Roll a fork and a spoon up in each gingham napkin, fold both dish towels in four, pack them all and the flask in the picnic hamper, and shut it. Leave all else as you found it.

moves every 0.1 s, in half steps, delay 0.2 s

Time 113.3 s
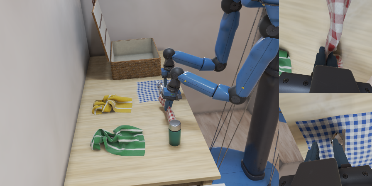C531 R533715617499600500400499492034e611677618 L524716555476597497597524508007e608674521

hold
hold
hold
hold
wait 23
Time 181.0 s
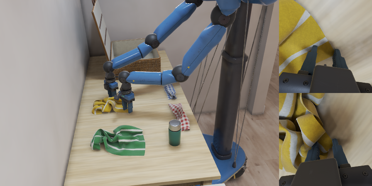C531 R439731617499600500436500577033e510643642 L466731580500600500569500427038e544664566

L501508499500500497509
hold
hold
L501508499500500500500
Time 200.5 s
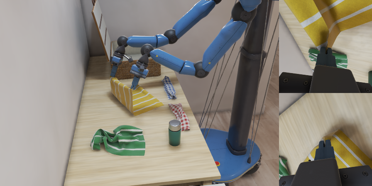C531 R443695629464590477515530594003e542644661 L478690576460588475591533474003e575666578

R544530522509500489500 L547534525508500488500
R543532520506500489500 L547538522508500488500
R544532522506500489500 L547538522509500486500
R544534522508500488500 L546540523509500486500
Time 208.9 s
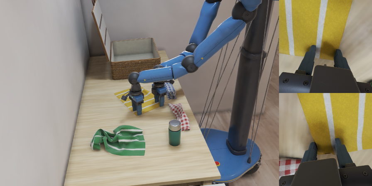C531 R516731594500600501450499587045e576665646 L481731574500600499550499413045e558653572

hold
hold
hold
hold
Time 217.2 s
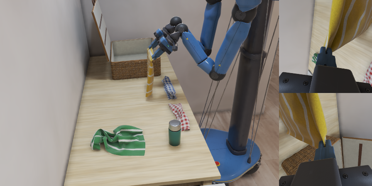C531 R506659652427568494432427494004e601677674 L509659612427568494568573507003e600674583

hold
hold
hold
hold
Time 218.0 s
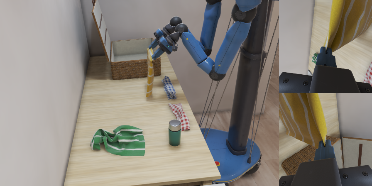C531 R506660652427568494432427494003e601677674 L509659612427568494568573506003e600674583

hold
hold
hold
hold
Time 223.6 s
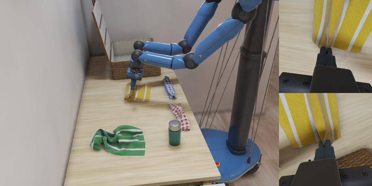C531 R480712650484599501401484507003e567666667 L477712610484599501598516493003e564656587

R544538498499500484500 L543540496499500484500
R534538499499500484500 L533540497499500484500
R524538500499500487500 L524538500499500487500
R513532499 L513532499
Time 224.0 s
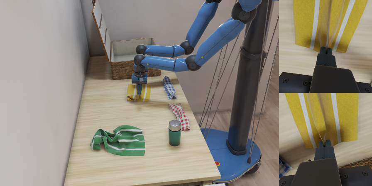C531 R490721650496600500400496507003e570667668 L487721609496600500600504493003e565658586

R504526499 L504524499
R500514500 L501512499
L500502500
hold
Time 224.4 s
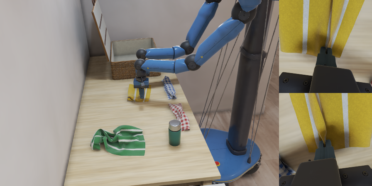C531 R492727649500600500400500507003e570668668 L489727609500600500600500493003e565657586

hold
hold
hold
R501508499 L500510500
R501516499501500499500 L501516499
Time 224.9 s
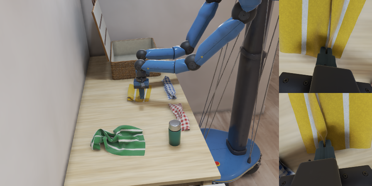C531 R492727650500600500400500507003e570668668 L489727609499600500600501493003e565657586

R500512500 L501514499500500497500
hold
hold
hold
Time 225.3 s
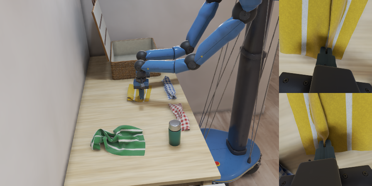C531 R492729649500600500400500507003e569667667 L488728609499600500600501493003e564657586

hold
hold
hold
hold
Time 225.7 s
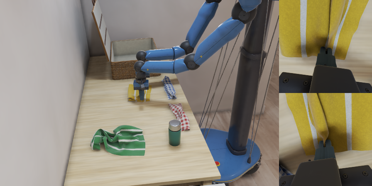C531 R492729649501600500400501507003e569667667 L489730609500600500600500493003e564656586

hold
R500504500 L501504499
hold
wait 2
R500502500500500500540 L501504499500500500540
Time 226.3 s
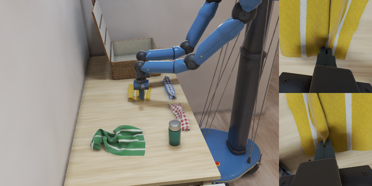C531 R492729649500600500400500507003e569667667 L489730609500600500600500493003e564656586

R507502502500500500540 L509502498500500500540
R517504501500500500540 L520502498499500499540
R523502498500500500533 L524500500499500499540
R524498497 L526500498500500500540
R517500498 L517500498500500500529
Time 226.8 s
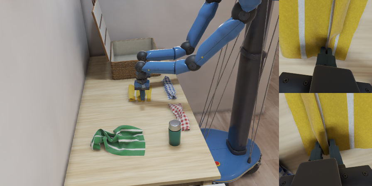C531 R494730649500600500400500507027e571668668 L491730609500600500600500493003e566658586

hold
R500500500
hold
hold
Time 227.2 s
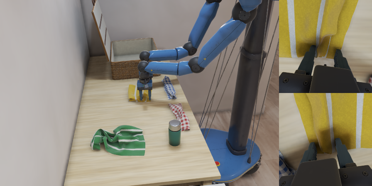C531 R497730649500600500400500507046e575670668 L494730609500600500600500493046e570661585

hold
hold
hold
R499478499 L500480500
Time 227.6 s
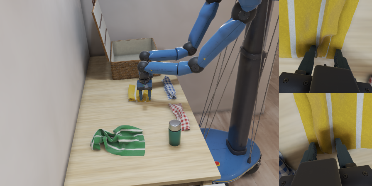C531 R497730649500600500400500507046e575670668 L494730609500600500600500493046e570661585

R499458499 L500458500
R500450500 L500450500
R500454500 L500454500500498500500
R500472500 L500472500
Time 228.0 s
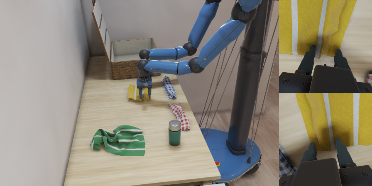C531 R497725649500600500400500507046e574670668 L494725609500600500600500493046e570661585

R500492500 L500492500500500500500
L500500500
hold
hold
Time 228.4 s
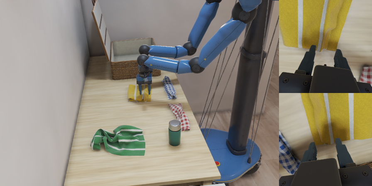C531 R497719649500600500400500507046e574670668 L494719609500600500600500494046e570661585

B500506500
B501516500
R500498497501500501500 B503528500
R500498492 B504538500
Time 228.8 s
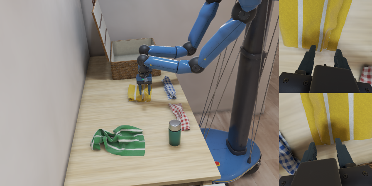C531 R497719649500600500400500507046e574669667 L494719608500600500600500493046e570661584

B505547500
B505554501
B506559501
B506563500
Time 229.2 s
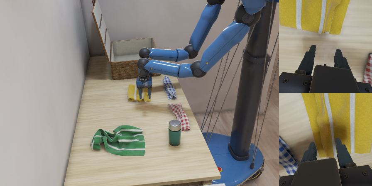C531 R497719633500600500400500507046e574670651 L494719592500600500600500493046e570661568

B506564500
B506563500
B506559500
B505555500
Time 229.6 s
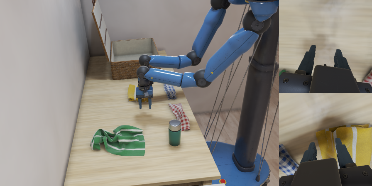C531 R497719605500600500400500507046e574670623 L494719564500600500600500494046e570661541

B505548500
B504539500
B503529501
B502518501
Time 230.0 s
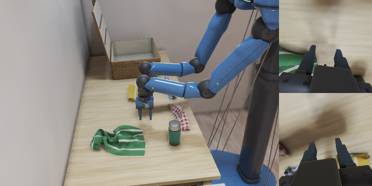C531 R496719577500600501400500507046e573670595 L493719537500600500600500494046e570661512

B501508500
hold
hold
hold
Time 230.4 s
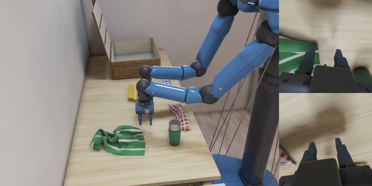C531 R496719570500600501400500507046e573670590 L493719530500600501600500494046e570661507

hold
hold
hold
hold
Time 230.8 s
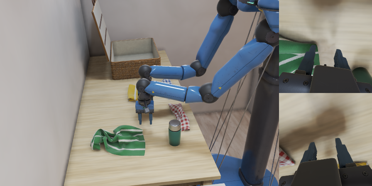C531 R496719571500600500400500507046e573670590 L493719531500600500600500494046e570661507

hold
R490496493 L499494484500508500500
R480492481500502500500 L496490463500518500500
R469488469500504500500 L492488444500526500500
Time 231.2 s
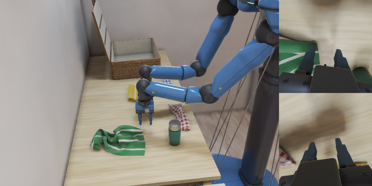C531 R496719571500600500400500507046e573670590 L493719530500600500600500494046e570661507

R463488463500506500500 L491490432500532500500
R463490460500506500500 L490490430500534500500
R466492460500506500500 L489492434500534500500
R469494461499504501500 L488496437500534500500
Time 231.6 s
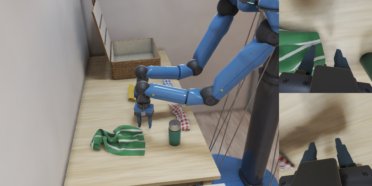C531 R490717565500600500400500509046e566666587 L492717519500600500597500475046e570662503

R471498459499504501500 L487500439499534501500
R475500458500504500500 L485506440499534501500
R478498458500504500500 L487510441500534500500
R479500460499504501500 L487512447500532500500
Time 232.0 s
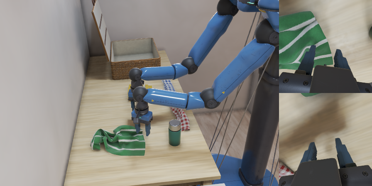C531 R483716556500600500401500513046e558660582 L489716505500600500587500451046e569662497

R483500464499504501500 L486512456500528500500
R489500470500504500500 L490510466499522501500
R492500480 L494508476499516501500
R496500490 L498506489500510500500
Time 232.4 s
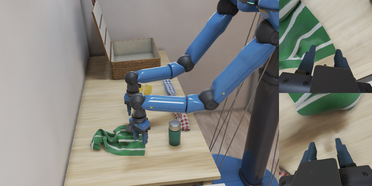C531 R478716547500600500401500516046e553654577 L486719493500600501573500431046e566660492

hold
L500500500
hold
hold
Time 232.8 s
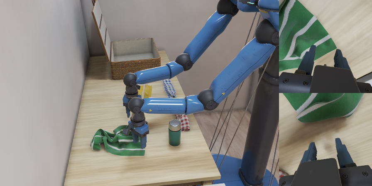C531 R477717544500600500402500517046e550651575 L485720490500600500567500425046e565660491

L500506497
L500516497
L499524496
L497528494
L497530494499498501500
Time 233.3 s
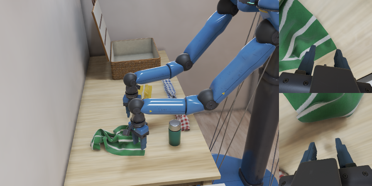C531 R477717544500600500401500517046e551651575 L485722490500600500567500425046e565659491

L497528497
L497522497500500500500
L500514497
L501508499
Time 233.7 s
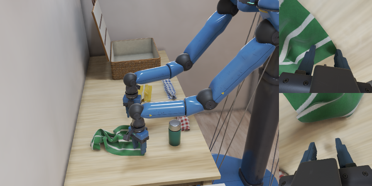C531 R477717544500600500401500517046e551651575 L484729489500600500567500426046e563658491

hold
hold
hold
hold
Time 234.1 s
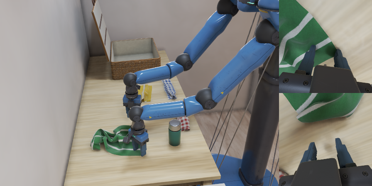C531 R477717544500600500401500517046e551651575 L484731488500600500567500426046e563658490

L500500500
L500502500
L500504500
L500506500
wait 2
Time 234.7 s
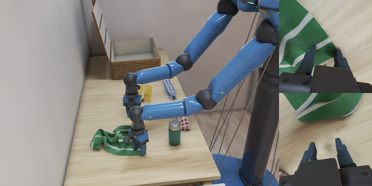C531 R477717544500600500401500517046e551651575 L484731488500600500567500426046e563658490

hold
L500506500500500500497
hold
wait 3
L501504499500500500497
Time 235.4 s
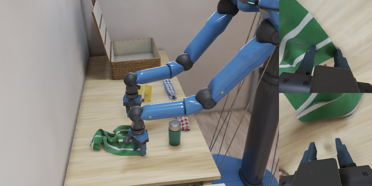C531 R477717544500600500401500517046e551651575 L484731488500600500567500426045e563658490

hold
L503506500500500500497
hold
L503506500500500500497
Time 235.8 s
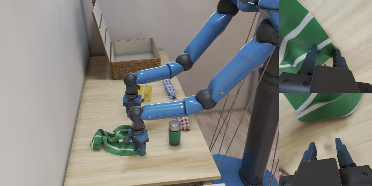C531 R477717544500600500401500517046e551651575 L484731488500600500567500426040e563658490

hold
L500506500500500500497
hold
L503506500501500499497
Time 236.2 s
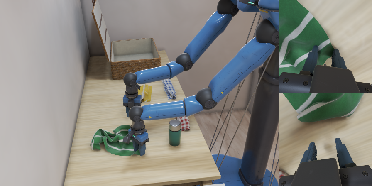C531 R477717544500600500401500517046e551651575 L484731488499600499567500426035e563658490

hold
L500506500500500500497
hold
L503506500500500500497
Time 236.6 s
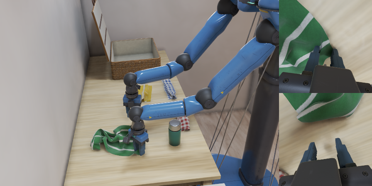C531 R477717544500600500401500517046e551651575 L484731488500600500567500426029e563658490

hold
L501506501500500500497
L501508501
L503508500500500500497
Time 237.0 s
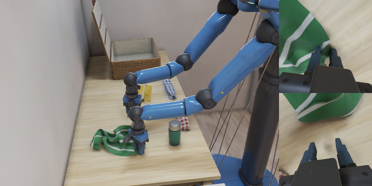C531 R477717544500600500401500517046e551651575 L484731488500600500567500426024e563658490

hold
L503506500501500499497
hold
L500508500500500500497
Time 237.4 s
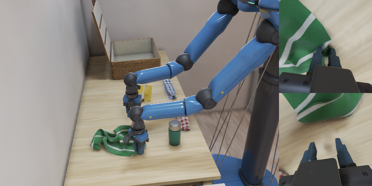C531 R477717544500600500401500517046e551651575 L484731488499600499567500426016e563658490

hold
L503506500500500500497
hold
L500506500501500499497
